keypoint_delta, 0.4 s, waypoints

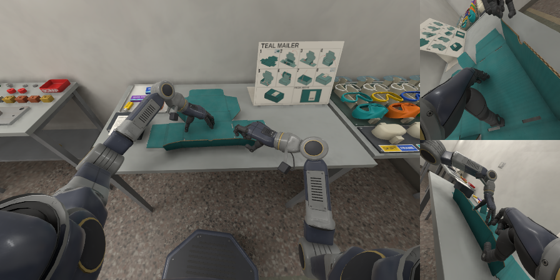R 118 450 364, -47 82 34, -65 -57 49, 28, tips 15 17 107, 16 76 107, 6 44 75, -10 40 66, -21 39 60. L -50 504 485, 3 100 2, -98 4 -19, 96, tips 15 15 121, 21 -106 124, 5 -109 125, -12 -107 122, -28 -103 103. Base. Head 7 51. Camera 518, 0 77 63, 100 0 0

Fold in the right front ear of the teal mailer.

R527511498484493502488495490t501501499i500500500m500500500r500500500l500500500 L498518500503499498495502495t504492502i500500500m501505502r500501500l500499499 B500500500
